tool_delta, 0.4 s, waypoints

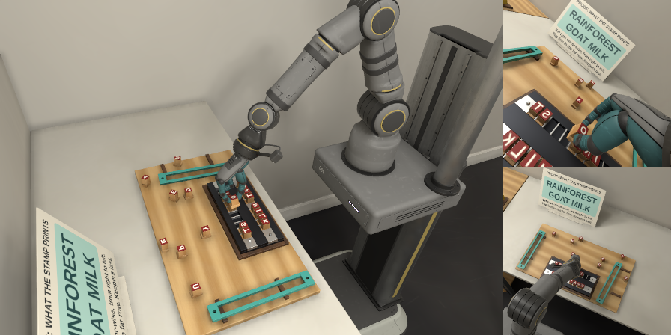R -15 666 694, 14 99 -9, -91 10 -40, 6, tips 13 26 104, 13 51 105, 5 38 52. Base. Camera 754, 3 63 77, 100 -5 0

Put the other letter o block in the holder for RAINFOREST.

R497501520501500502494t501512496i502488496m500500500 B500500500
